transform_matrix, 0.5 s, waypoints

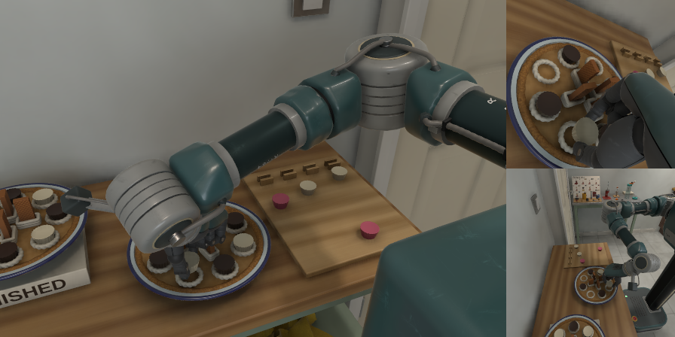R 446 136 68, 3 -2 -100, 82 -57 4, 14, tips 15 26 124, 15 66 125, 6 45 63, -10 43 56, -22 42 51. Base. Camera 0 232 528, 76 -33 -56, -40 -92 0
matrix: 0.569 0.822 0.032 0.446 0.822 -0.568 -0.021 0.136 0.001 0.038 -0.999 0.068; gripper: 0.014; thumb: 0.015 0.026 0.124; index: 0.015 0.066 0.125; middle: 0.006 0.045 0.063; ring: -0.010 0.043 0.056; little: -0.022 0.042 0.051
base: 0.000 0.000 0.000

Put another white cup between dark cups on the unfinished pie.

matrix: 0.569 0.822 0.025 0.445 0.822 -0.568 -0.022 0.137 -0.004 0.033 -0.999 0.059; gripper: 0.000; thumb: 0.017 0.037 0.121; index: 0.017 0.055 0.122; middle: 0.006 0.045 0.062; ring: -0.011 0.043 0.056; little: -0.022 0.042 0.050
